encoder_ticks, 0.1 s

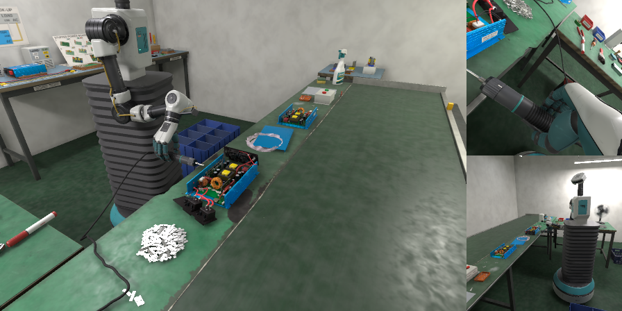R joints 4 1 104 -34 -109 92, 352 -332 26, 4 6 -100, -21 -98 -7, 33, tips 15 19 124, 20 66 126, 4 67 126, -13 67 122, -28 64 109. Torso joints 330. Base. Camera 864 -1184 556, -25 84 -48, 96 28 0
2097,2059,3237,1662,808,3096,33,15,19,124,20,66,126,4,67,126,-13,67,122,-28,64,109,330,0,0,2048

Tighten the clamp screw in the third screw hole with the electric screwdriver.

2098,2059,3239,1662,805,3096,18,15,50,115,21,51,121,5,60,123,-12,64,121,-27,61,109,330,0,0,2048
